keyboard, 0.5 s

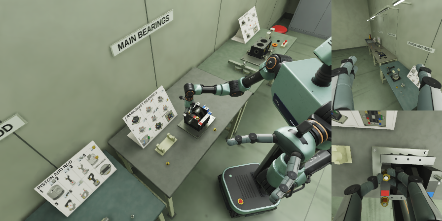R 98 1146 937, 1 100 1, 57 -1 82, 8, tips 0 -16 144, 12 8 147, -12 9 147. L 172 436 188, -90 17 -40, -40 6 92, 126, tips 0 75 145, 12 -74 147, -12 -74 147. Base. Camera 1315, -5 77 64, 100 7 0

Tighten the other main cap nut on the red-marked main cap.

R> d1 e1 x8 thumb 0 -20 11 index 0 23 9 middle 0 24 9
